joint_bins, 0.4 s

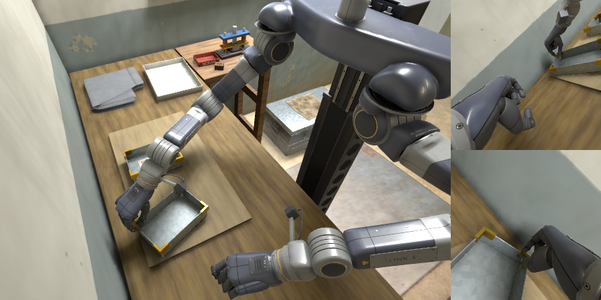R joints 9 51 -54 65 22 -53 23, 660 -3 62, 18 6 -98, 92 34 19, 0, tips 15 37 124, 16 56 125, 7 45 63, -10 43 56, -22 41 51. L joints 81 87 -112 108 68 -14 15, 504 268 129, 31 -15 -94, -85 40 -34, 14, tips 18 -26 106, 17 -68 108, 6 -44 74, -10 -40 66, -21 -39 59. Torso joints 568. Base. Camera 609 437 761, -33 -61 -72, -88 48 0

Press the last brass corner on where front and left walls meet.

128 128 128 128 128 128 128 16 127 118 130 126 138 130 128 128 128 128 128 128 128 128 128 128 128 128 128 128 128 128 39 128 128 128 128 128 128 128 128 128 128 128 128 128 128 128 128 128 128 128
